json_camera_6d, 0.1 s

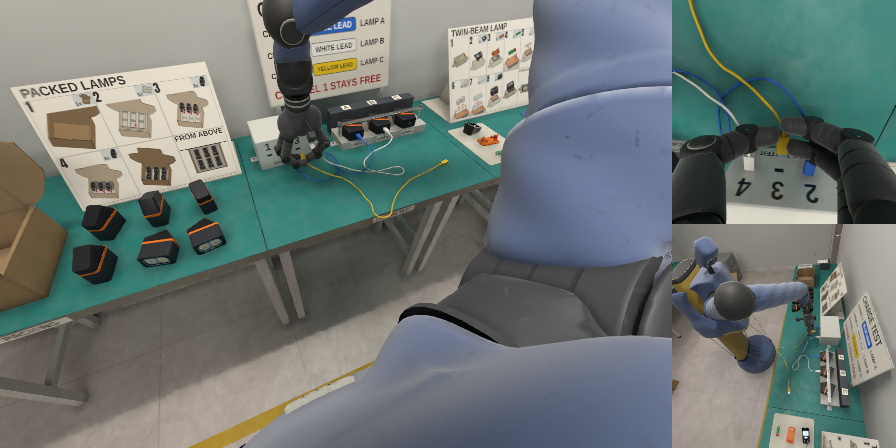R -93 -183 759, -2 54 84, -92 32 -23, 4, tips 0 -17 159, 15 5 159, -15 14 160. Base. Camera 519, 0 -64 -77
{"arm": {"position": [-0.093, -0.183, 0.759], "rotation": [0.396, 0.779, -0.486, -0.918, 0.324, -0.228], "gripper": 0.004, "thumb": [0.000, -0.017, 0.159], "index": [0.015, 0.005, 0.159], "middle": [-0.015, 0.014, 0.160]}, "base": [0.000, 0.000, 0.000]}

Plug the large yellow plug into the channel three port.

{"arm": {"position": [-0.099, -0.196, 0.774], "rotation": [0.368, 0.776, -0.513, -0.930, 0.300, -0.214], "gripper": 0.000, "thumb": [0.000, -0.011, 0.156], "index": [0.015, 0.003, 0.158], "middle": [-0.015, 0.010, 0.158]}, "base": [0.000, 0.000, 0.000]}
